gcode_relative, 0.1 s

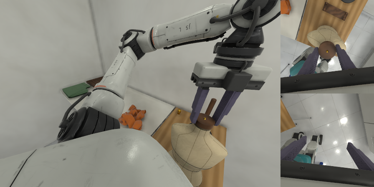R 345 -275 375, 0 0 -100, 0 -100 0, 128. L 359 215 352, 0 0 -100, 88 -48 0, 53. Base. Head 70 30. Camera 101 85 566, 29 81 -50, 94 -34 0

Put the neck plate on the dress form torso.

T2 G91 G1 X-0.1 Y0.0 Z-2.4 A0.0 B0.0 C0.0 S42.8
